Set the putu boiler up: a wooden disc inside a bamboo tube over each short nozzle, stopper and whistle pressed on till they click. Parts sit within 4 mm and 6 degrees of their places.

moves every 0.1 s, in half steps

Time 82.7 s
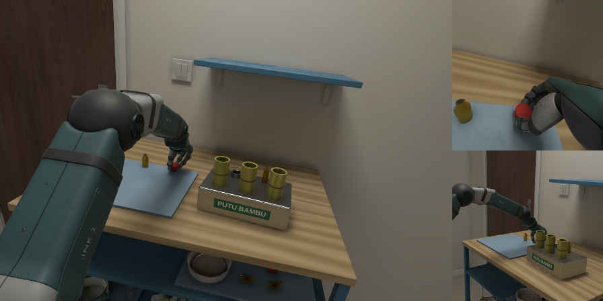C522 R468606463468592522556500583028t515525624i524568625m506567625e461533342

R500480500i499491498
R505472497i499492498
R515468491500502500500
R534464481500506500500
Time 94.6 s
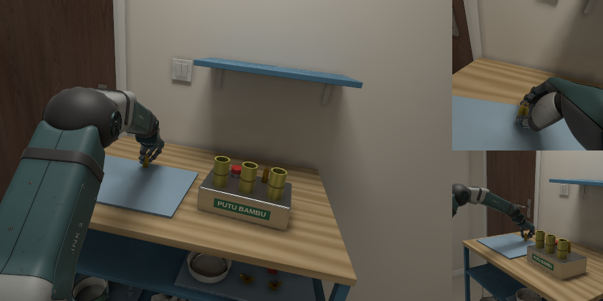C522 R441605466461590521548500588018t515531625i524563625m506563625e452534343

Rt500501500i500499500m501500500
Rt500507498i499497499m500499499
Rt501512496i499494498m500497498
Rt501511497i499495499
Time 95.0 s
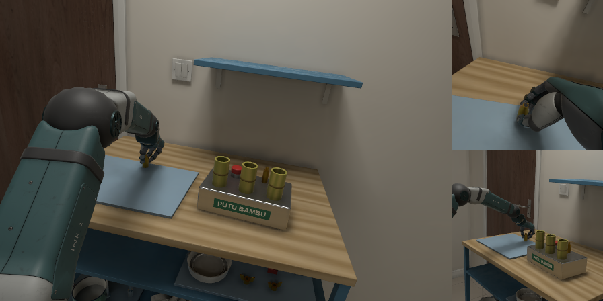C522 R441605466461590521548500588016t515532624i524563625m507563625e452534343

hold
R500494500
R500486500i499494498m500496498
R504476498
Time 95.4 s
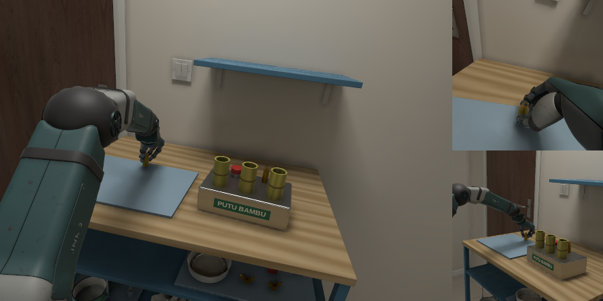C522 R441604466461590521548500588015t515532624i524563625m507562625e452533343

R512470495t501510497m499495498
R529464490500504500500
R548462482500508500500t501511497
R567460472500510500500m500496499
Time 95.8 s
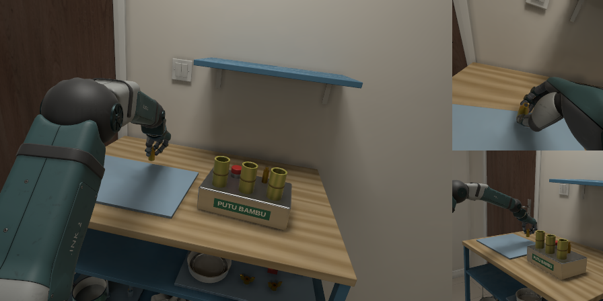C522 R449596463462590523552500586015t515532624i524563625m506562625e454530340

R582462466500512500500
R590462465500514500500t502512496i499493498
R593464465500516500500m500495498
R594468464500516500500
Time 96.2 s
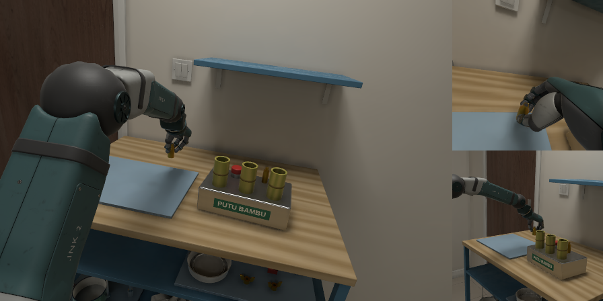C522 R468588456465590527561500579015t515533624i524563625m506562625e460524332

R596470462498516499500t501512496
R599470462498516499500
R599472462500516500500
R597472463500518500500
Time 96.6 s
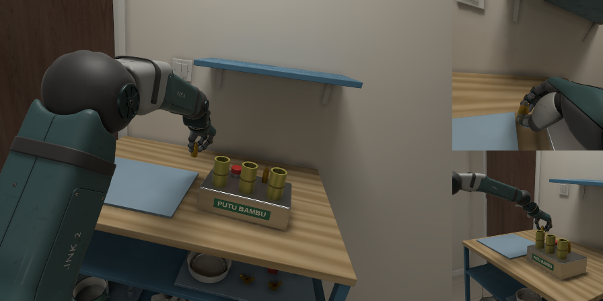C522 R488582448469590531570500571015t515533624i524563625m506562625e465520326

R599474462500518500500
R599476462498518499500
R599478462498516499500
R599478462500518500500
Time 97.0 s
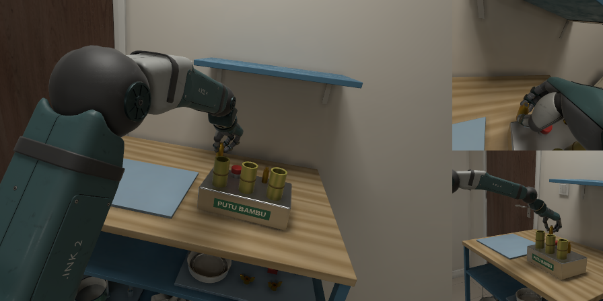C522 R509577441473590535579500562015t515533624i524563625m506562625e470518321

R599480462500518500500
R600482460500518500500
R600484460498518499500
R593486462498516499500
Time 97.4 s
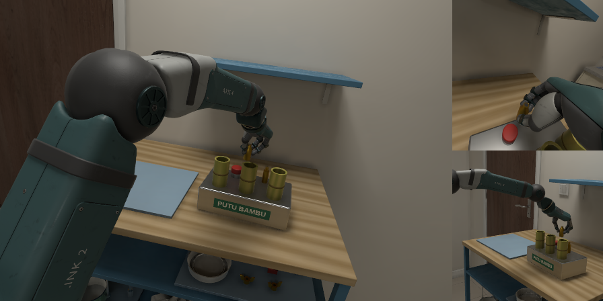C522 R530573433477590538586500551015t515533624i524563625m506562625e475518319

R581488468501514498500
R564494475500512500500
R546500481500508500500
R530506488
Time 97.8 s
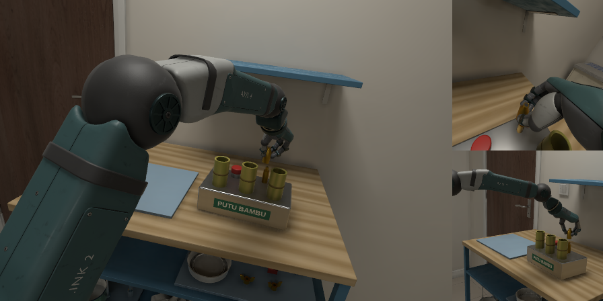C522 R542572429480590539590500544015t515533624i524563625m506562625e479519318

R515510494
R505510497500500500500
hold
hold
R500500500500500500500
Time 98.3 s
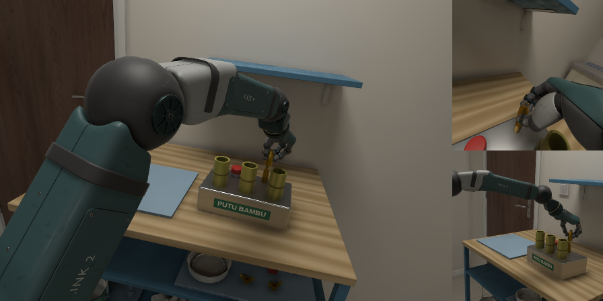C522 R543574428481590539590500544015t515533624i524563625m506562625e480519318

hold
R498500499500498497500
R495502496498494493500
R494504498498492493500
R497506500
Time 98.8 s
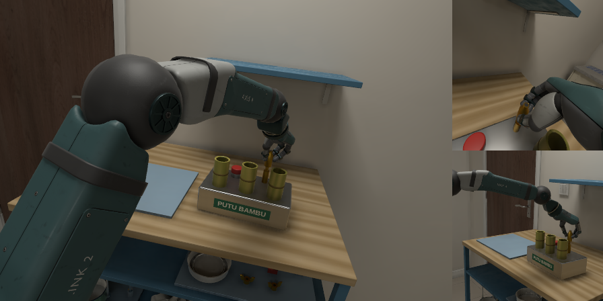C522 R542574428482591538588497547015t515533624i524563625m506562625e479519318

R500508500t502512497
R500510500
R500510500
R500508500
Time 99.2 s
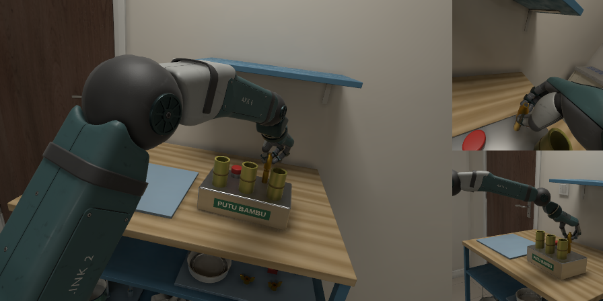C522 R542576428483591538588497548015t515533624i524563625m506562625e479519318

R500508500
R500508500
R500508500
hold
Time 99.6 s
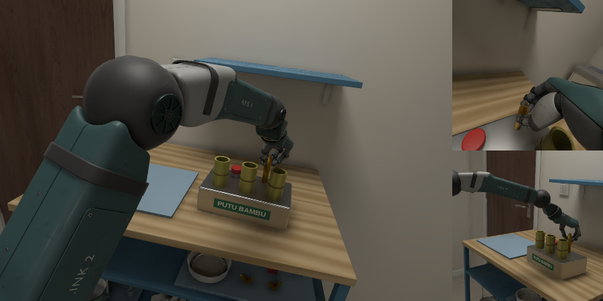C522 R542578428483591538588497548015t515533624i524563625m506562625e479519318

hold
hold
R500504500t502519493i498489496m500491496
R500508500t503526490i498485495m499488495
R500510500t503527489
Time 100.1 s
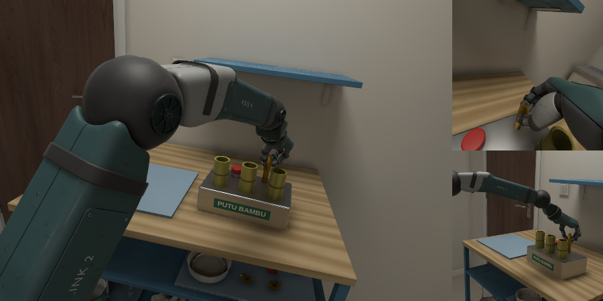C522 R542578428483591538588497548014t516533624i524563625m506562625e479519318

R500512500500500500500
R500516500
R500518500
R500520500
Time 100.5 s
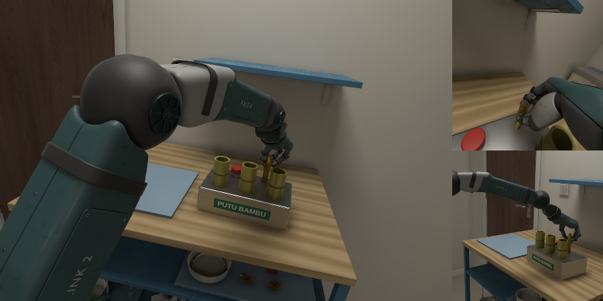C522 R542578427483591539588496547013t516534624i525563625m505562625e479519318

R502522501
R502526501
R502528501
hold
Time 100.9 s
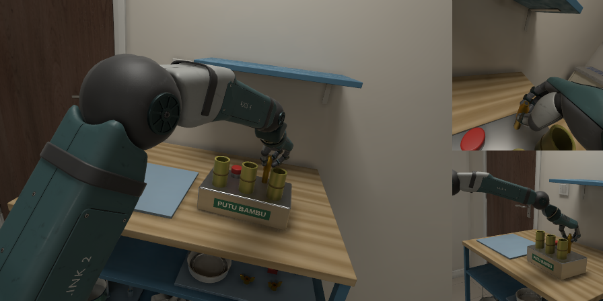C522 R542579427484591539588495547013t517534624i525563625m505562625e479519318

hold
hold
R500520503
R500514503
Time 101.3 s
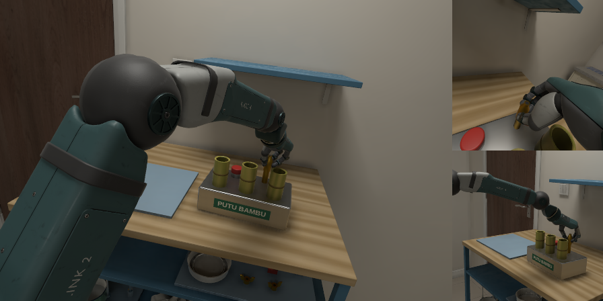C522 R542579427484591539588495547013t517535624i525563626m505562625e479519318

R500510503
R500508503
R500508503
hold
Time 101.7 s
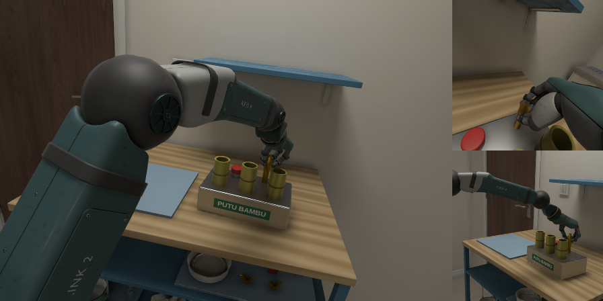C522 R542579427483591538588496548013t517535624i525563626m505562625e479519318

hold
R502500501500500500500
hold
hold
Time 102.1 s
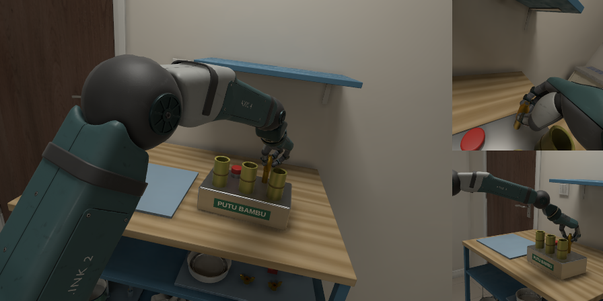C522 R542578427483591538588496548013t517535624i525563626m505562625e479519318

hold
R500500500
hold
hold
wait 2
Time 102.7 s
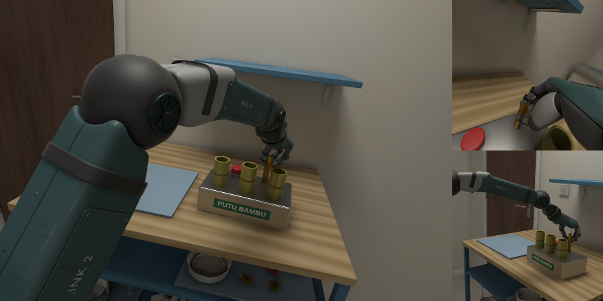C522 R542578427483591538588496548013t516535624i525563626m505562625e479519318

Rt501513496i498492498m501493497
Rt501500500i500499500m500499500
Rt500498500i500502500m500502500
Rt500496500i500504500m499505500
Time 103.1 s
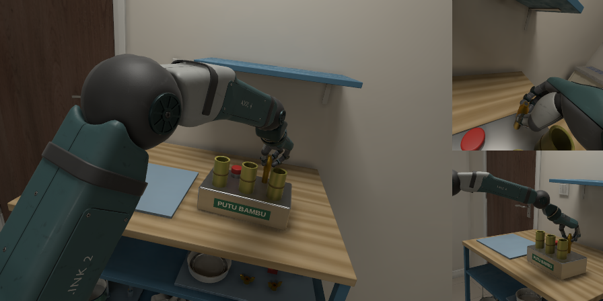C522 R542578427483591538588496548016t517532624i525565626m505562625e479519318

Rt499493500i499506500m500508500
Rt499492500i499505499m501506500
Rt499495500i499502499m501503500
Ri499500500m501500500
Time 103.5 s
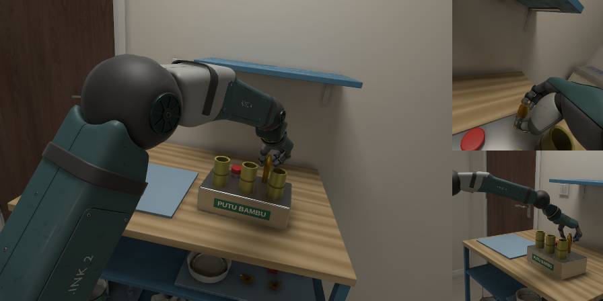C522 R542578427483591538588496548030t516525624i524570625m506569625e479519318

R502496501i500499500
R500490503
R500484503i500499500
R503478503
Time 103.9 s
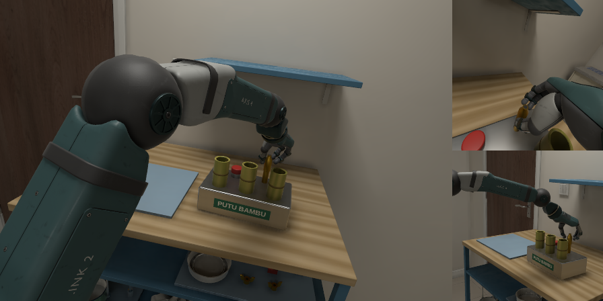C522 R543576428483591538588496548029t516525624i524569625m506569625e479519318

R502480501
R500490500499500502500
hold
hold
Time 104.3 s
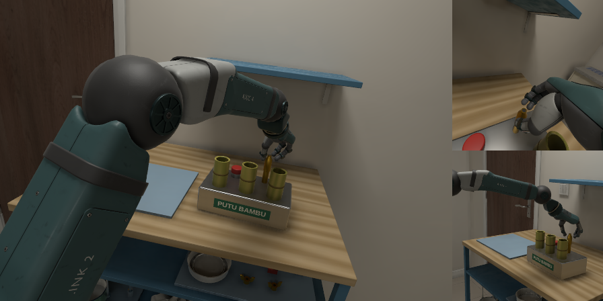C522 R543574428483591538588497547029t516525624i524569625m506569625e479519318

R502498501
R503494500
hold
hold
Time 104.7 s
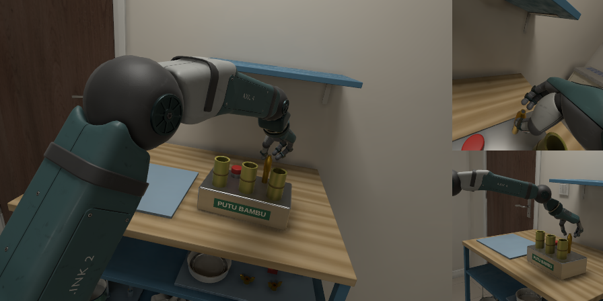C522 R543573428483591538588497547029t516525624i524569625m506569625e479519318

hold
Rt499504500i500495500m500495500
hold
Ri500495500m500495500
Rt500503500i500495500m500495500
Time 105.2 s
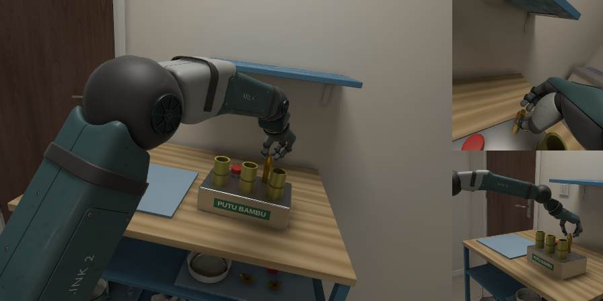C522 R543573428483591538588497547020t515528624i524564625m506564625e479519318

Rt500503500i500495500m500495500
Rt500503500i500494500m500495500
Rt500503500i500494500m500495500
Rt500504500i500494500m500495500
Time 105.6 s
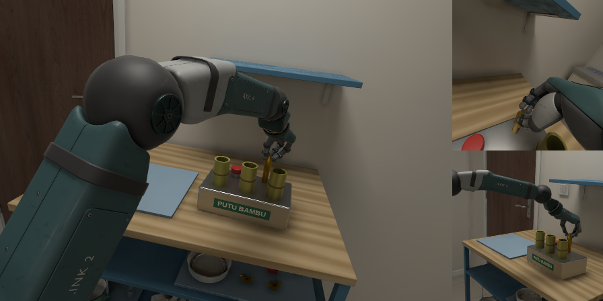C522 R543573428483591538588497547011t515532624i524557626m506558625e479519318

Rt500504500i500494500m500495500
Rt500499500i500497500m500499500
Rt501507498i499496498m500496498
Rt501508497m500496497
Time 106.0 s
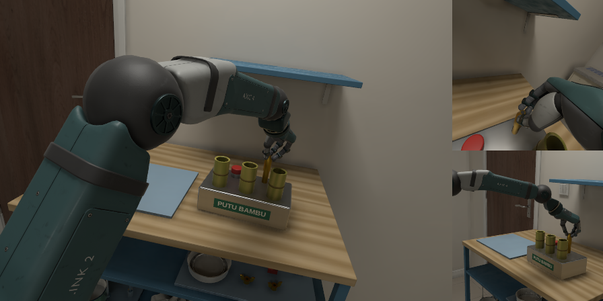C522 R543573428483591538588497547008t515532624i524553626m506556626e479519318

Rt501512497i499495498m500494497
R500502500t501512497m500493497
R500506500t501512497i498494498m500492497
R500508500500500500500t501513496m499491496
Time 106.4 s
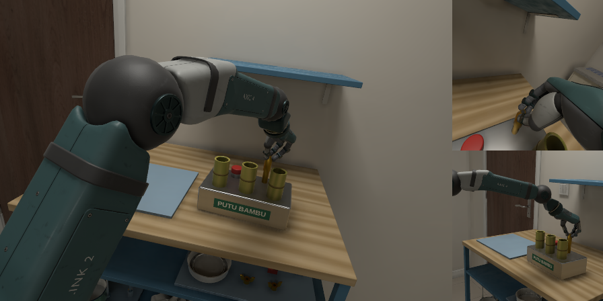C522 R543573428483591538588497547006t515534624i524553626m507557626e479519318

R500512500i498493497m499490496
R499514502t502514495
R497518500t502515495i498492497
R499520502t502516495m499489495
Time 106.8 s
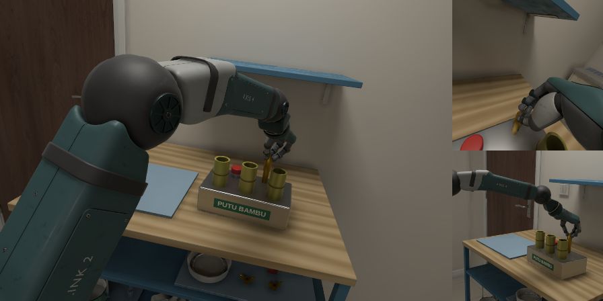C522 R543573428484591539588496547006t515534624i524553625m507557626e479519318

R499524502t502517495i498491497m499488495
R499526502t502518494
R497528500t502519493i497490496
R499532502t502520492m498488494
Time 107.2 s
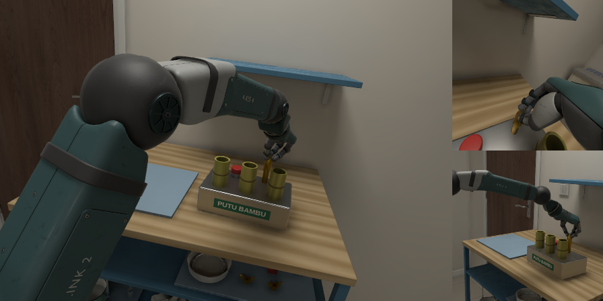C522 R544574427484591539588495547006t516535624i524553626m508557626e479519318

R497534503t502521492i496489495m498487494
R497538503
R500538500t502523492i497487495m498486494
Rt502524491m498485494
hold
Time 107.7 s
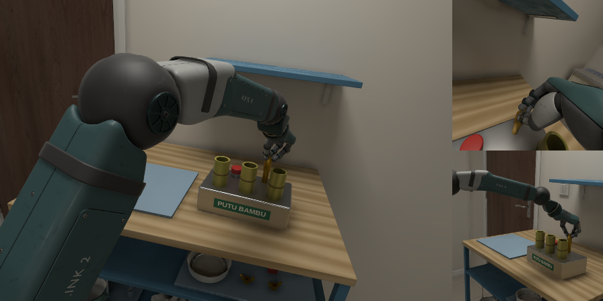C522 R543574427484590540588494547006t516535624i524553626m508558626e479519318

hold
R499530502
R499520502
R499514504
R497508503
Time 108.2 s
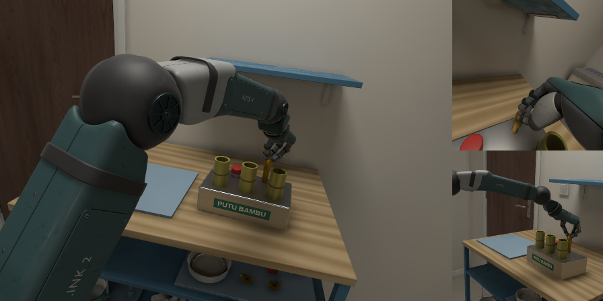C522 R543574428484591539588496547006t516535624i525553626m508557626e479519318

R499508502
Rt502525490i496487494m498485493
hold
hold
R500500500500500500500
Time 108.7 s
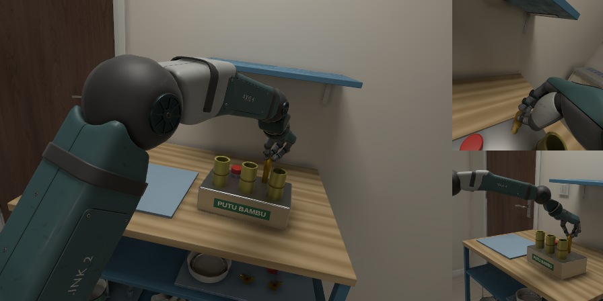C522 R543574428483591538588496547006t516534624i524554626m508557626e479519318

hold
hold
hold
R500500500
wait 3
Rt502518493i498491496m498490495
Rt500505499i499497499m499497499
Rt500499500i500501500m500501500
Rt500497500i500503500m501504500
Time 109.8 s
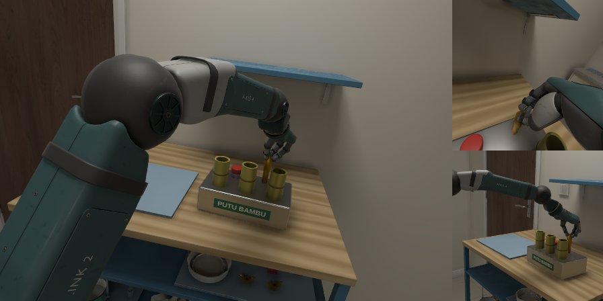C522 R543573428484591538588496547008t516533624i524555626m507557626e479519318

Rt500495500i500506500m501507500
Rt500488500i501517499m500513499
Rt500489500i500514499m499509499
Rt500496500i499509499
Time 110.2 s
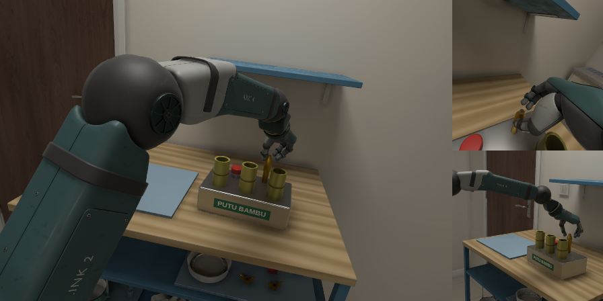C522 R544574427483591538588496547032t516522624i524569625m507569625e479519318

Ri499501500m499501500
Rt500503500
R500502500
R497514500
R496526502499500502500
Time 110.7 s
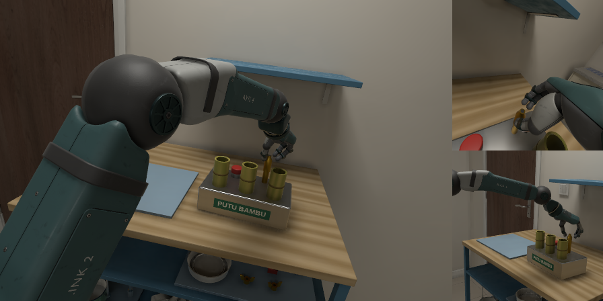C522 R543575427483591538588496547029t516524624i524569625m507569625e479519318

R496528502
R496522502
R499510502
hold
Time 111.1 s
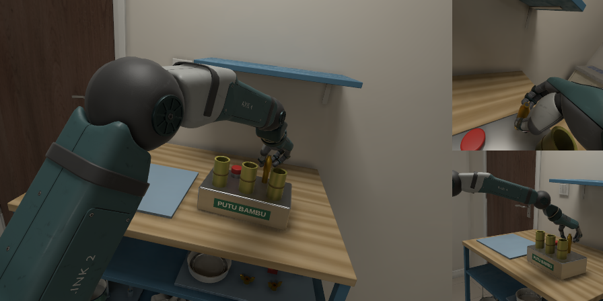C522 R543579428483591538588497548029t516525624i524569625m507569625e480519319

R500500500
hold
hold
R501496498
R503494497
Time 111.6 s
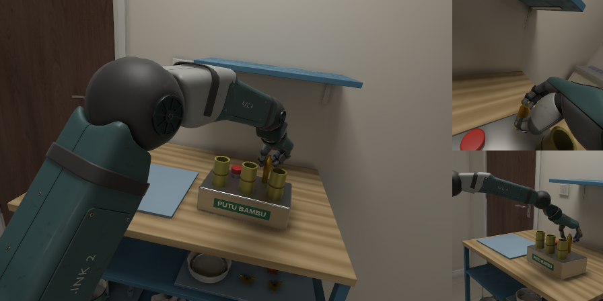C522 R543579428483591538588497547029t516525624i524569625m507569625e480519319

R501494498
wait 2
Rt499501500m500498500
Rt499505500i500496500m500495500
Rm500495500
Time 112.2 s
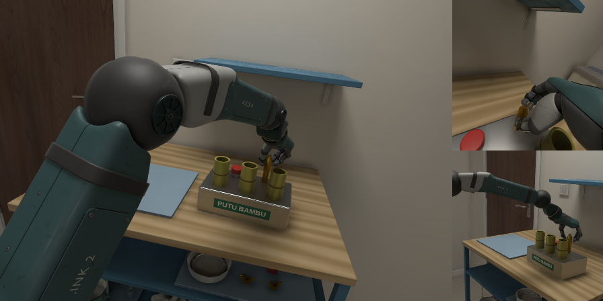C522 R543578428483591538588497547027t515526624i524568625m507567625e480519318

Rt500505500i500495500m500494500
Rt500504500i500495500m500494500
Rt500499500i500495500m500494500
Ri500495500m500497500
